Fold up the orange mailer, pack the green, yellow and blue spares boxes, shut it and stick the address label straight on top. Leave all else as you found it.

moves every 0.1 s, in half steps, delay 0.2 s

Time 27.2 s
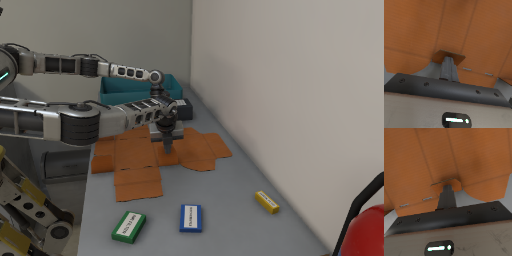C526 R477634468500594535598492520000e434571392 L466634510509594467403500474000e390574536

R496538516 L504538482500500500500
R500498502 L501498496
R501458496 L499466504
R505426489 L499432514e495462521
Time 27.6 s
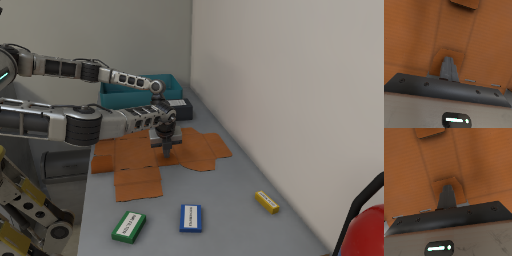C526 R475639472499594535597493522000e433574397 L467639505509594467403500475000e392577533

R499412487496500499540 L492414515
R478430499486500499540 L476416513506500501500
R455462518475500500540 L454432510513500505536
R436498534471498499540 L430462502515500506500
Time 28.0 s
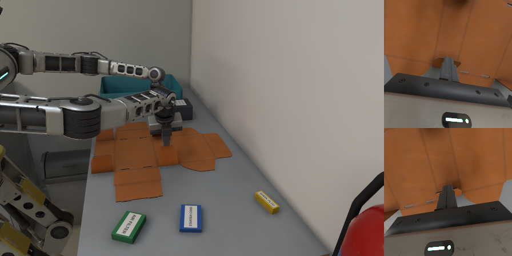C526 R474623471500595531597493522031e435565394 L465623508509595469403501475000e389568539

R426526542471498499540 L411490495518500504540
R421540545471500501535 L403502493519500505540e450482546
R423542545473500500500e470506583 L401504491519500507540
R430546543482500500500e469510569 L401504491519500507538
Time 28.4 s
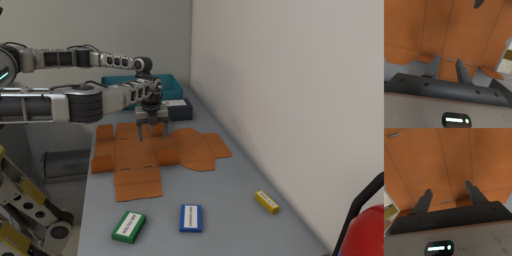C526 R459627479500600509597498523105e431564408 L447618508506598482403501475070e379564549

R440552535492500500500 L401504491517502506500
R462556520496498501500 L405504492517502506500
R486554509 L409504493515500506500
R497552503 L421504493509500504500
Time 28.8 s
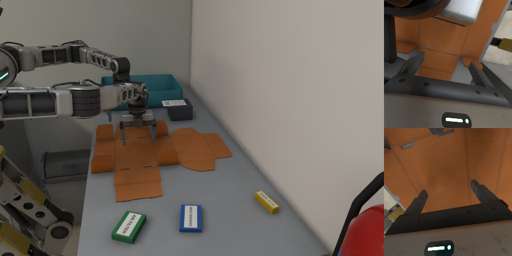C526 R446638487500600499597500524105e426568419 L425619506502600496403501476108e370562555

R500548500 L435504495
R498538500 L466502498
R498540500500500500500 L494504501
L504504501
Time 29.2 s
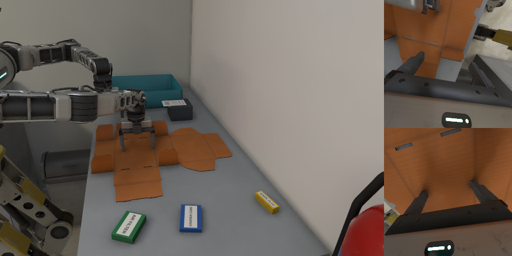C526 R446642487500600500597500524104e424571421 L411619504501600500403501476108e363561558

hold
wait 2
L507502504
L509502506
hold
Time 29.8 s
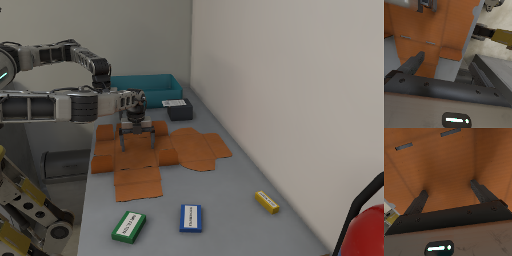C526 R446642487500600500597500524104e424571421 L411619504501600500403501476108e363562558

L505502503
hold
hold
L503526503
L501550502
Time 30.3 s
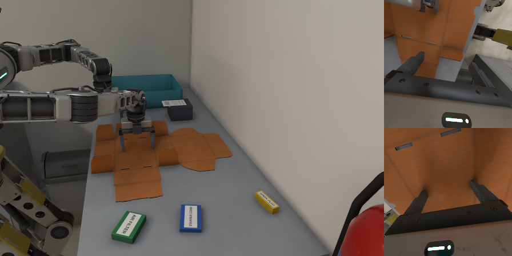C526 R446642487500600500597500524104e424571421 L412619505501600500403501475108e364562558

L501564502
L501568502
L501562502
L503548503
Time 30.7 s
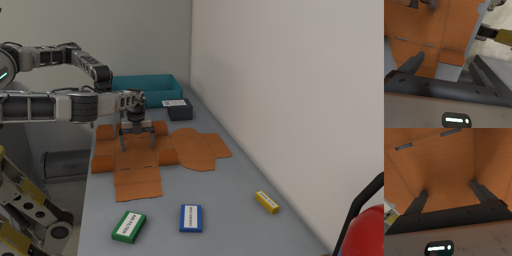C526 R446642487500600500597500524104e424571421 L412630505500600500403500476108e364567558

L512528503
L519508505
L519490507
L521476507e509482498
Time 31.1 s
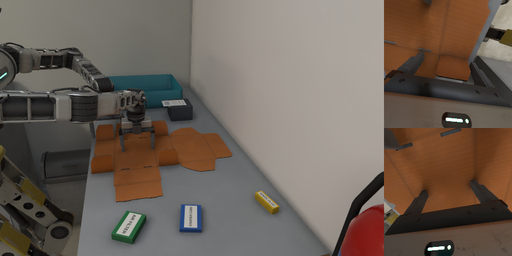C526 R446642487500600500597500524104e424571421 L413638505500600500403500476108e365570557

L529466509
L536462511
L548462516
L557466518501500494490
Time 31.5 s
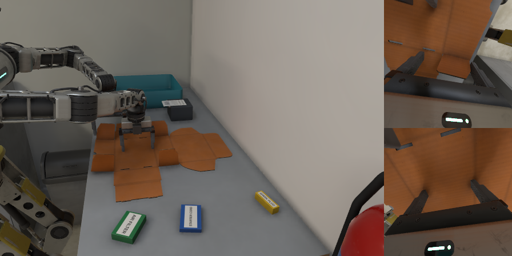C526 R446642487500600500597500524104e424572421 L415633506498600499403498476109e366566557

L562474517
L567484520501500494493
L563498519
L561508519
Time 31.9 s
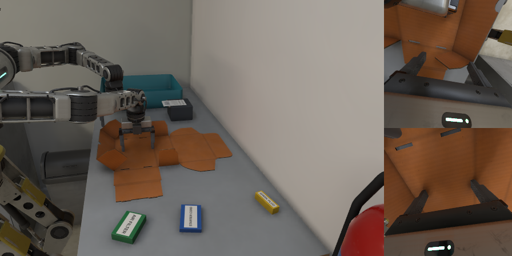C526 R446642487500600500597500524104e424572421 L424624508498600499403498476095e372564554

L552514517
R500536500 L540518512
R498518500 L527516508
R498494501 L519514509501498494500
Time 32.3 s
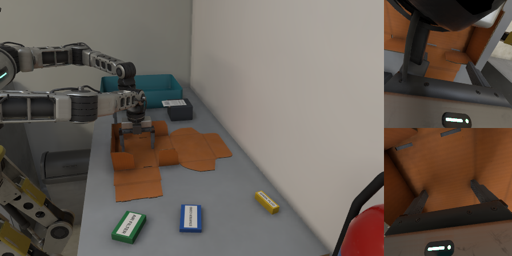C526 R446642487500600500597500524104e424571421 L435624511499600499403498476095e377564551

R498462501 L513514507
R500430502e514454491
R500418502
R500420502
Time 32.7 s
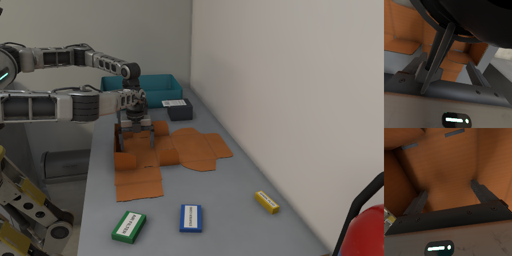C526 R445637487500600500597500524105e426567419 L437624511497600499403497476095e377565550

R488426499 L505512503
R472440495 Le495498503
R451472488
R440508486
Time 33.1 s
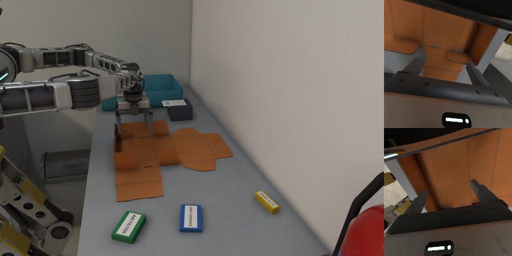C526 R443619487500600500597500524105e428557416 L437624511498600499403498476095e377564550

R461546491
R490572498
R508582502e494540507
R517582506e490538516
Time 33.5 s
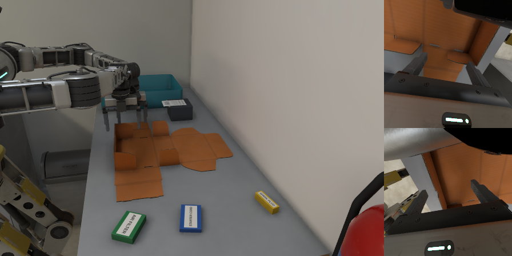C526 R433623485500600500597500524105e429561413 L437624511498600499403498476095e377564550

R515574506
R507566504
R504554501
R502540500
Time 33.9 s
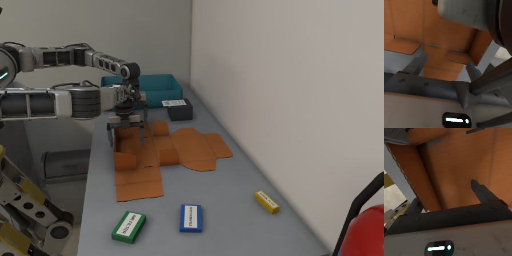C526 R436640485500600500597500524105e427569416 L437624511498600499403498476095e377564550

R502536500
hold
hold
L517488506
L533468510501500496508
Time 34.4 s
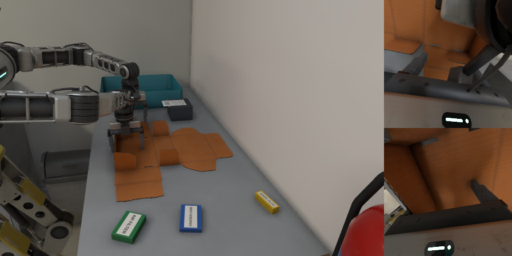C526 R436643485502600500597498524104e427570416 L436624511499600500403499476095e377564550

L566472518
L593492524500500500505e550492456
L607506526e564494439
L601516524
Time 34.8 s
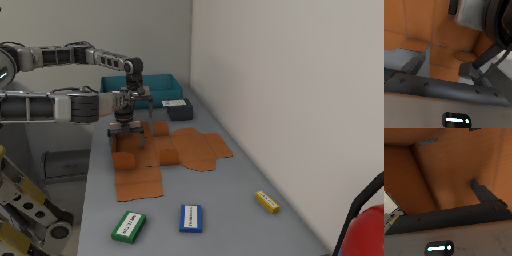C526 R436643485502600500597498524104e427570416 L446619514500600500403500476108e384562545

L568548518
L531582509
L509590506
L501572502
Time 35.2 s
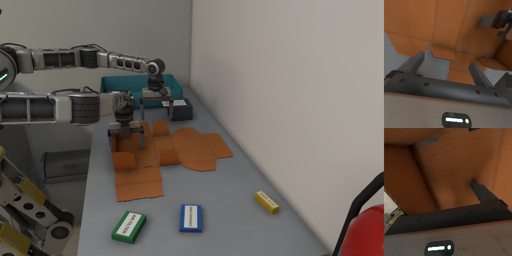C526 R436643485502600500597498524104e427571416 L463626517500600500403500476108e394566533

L494542501
L488516499
L488496499
L490484498
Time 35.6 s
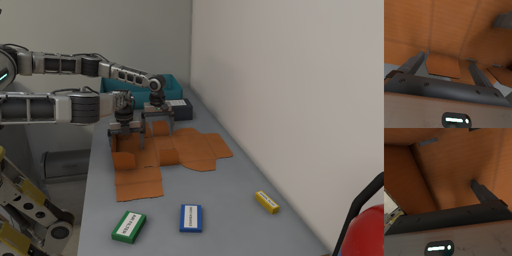C526 R436643485502600500597498524104e427571416 L462638517500600500403500476108e393571534

L488474497e490478516
L478468497
L468468494
L461470493499502504487
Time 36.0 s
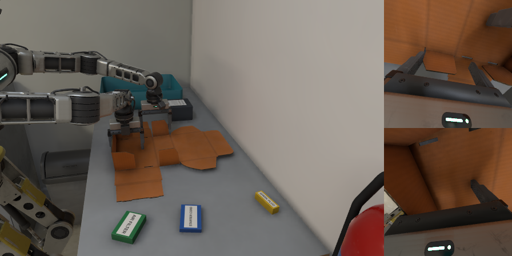C526 R436643485502600500597498524104e427570416 L459632516502600501403502476108e390567538

L455476491
L451482490499500506477
L447492489
L447504489
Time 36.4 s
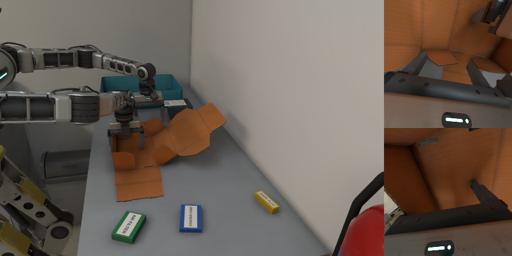C526 R436643485502600500597498524104e427570416 L452624515504600501403504477085e384564545

L455508491
L463510493
L472520495
L480530497499500506491
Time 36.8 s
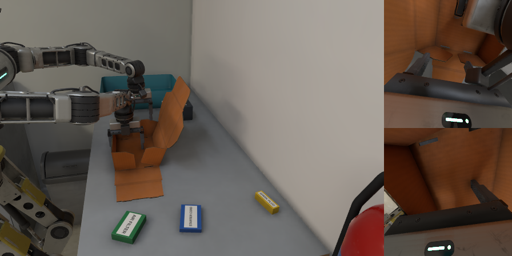C526 R436643485502600500597498524104e427570416 L442622512503600501403503476084e379564549

L488534499
R500532500 L494532501499500506492
R500508500 L494534501
R498476500 L498534501
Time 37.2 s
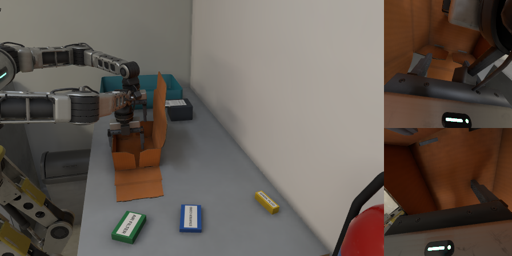C526 R436643485502600500597498524104e427570416 L439624511502600501403502476065e377564550

R494436499e511458490
R491404496
R497402487 L496534501499500506500
R506410475500502502500
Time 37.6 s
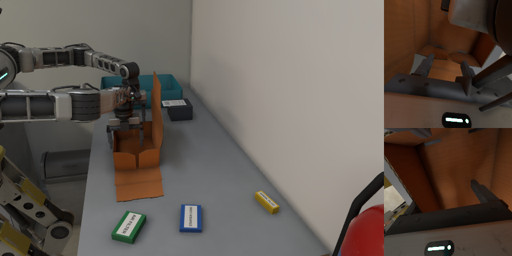C526 R435633485501600500597499524105e429563414 L439624511503600501403503476066e377564550

R515444454500514502500
R521480437500526502500e521482437
R522500433500534502500e519488430
R522504435500536502483
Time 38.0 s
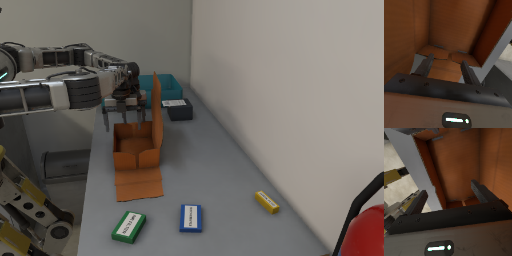C526 R436617477500600500599500517105e433556403 L439624511503600500403503476065e377564550

R522502435498538500500
R522502435498538500463
R519504437500538502500
R519504437500536502479
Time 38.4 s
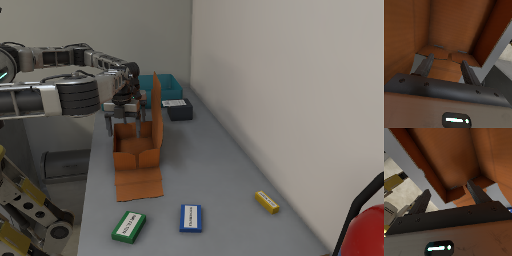C526 R440617462501600500599499489073e436554389 L439624511503600501403503476065e377564550

R521504437500536502500e498492438
R521502437500538500478
R521502437498538500500
R521502437498536501477
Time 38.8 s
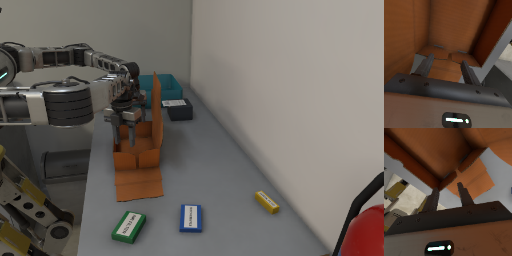C526 R444617448500600501592500461030e435554375 L439624511503600501403503476065e377564550

R521504437500536502500
R521504437500538502500
R522504435500538500500
R521506437500536500500
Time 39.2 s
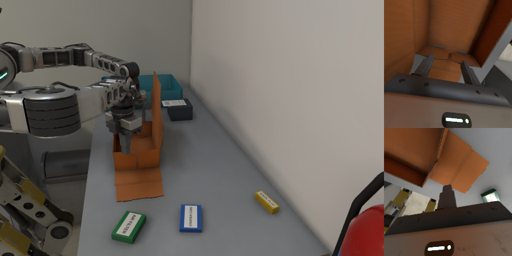C526 R448617433500600500578500437000e433554362 L439624511503600501403503476065e377564550

R524518444500536502500e484502457
R526532451498538501500
R528546461498538500500
R527554472500536500500
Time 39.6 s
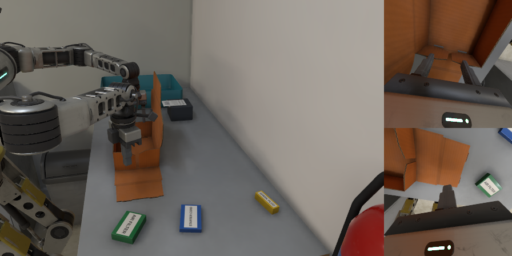C526 R452619420500600501556501417000e429555352 L439624511503600500403503476066e377564550

R528558476500536502500
R528558478500534500500
R528558478500524500500
R526554479500512500500
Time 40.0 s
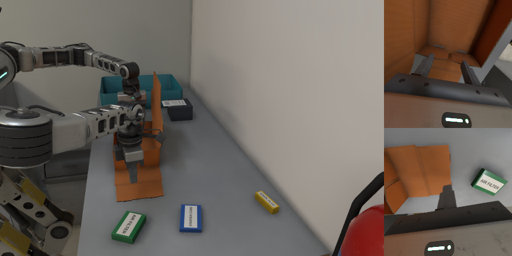C526 R458631413500600500531500405000e428561350 L439624511503600501403503476065e377564550

R517536488
hold
hold
hold
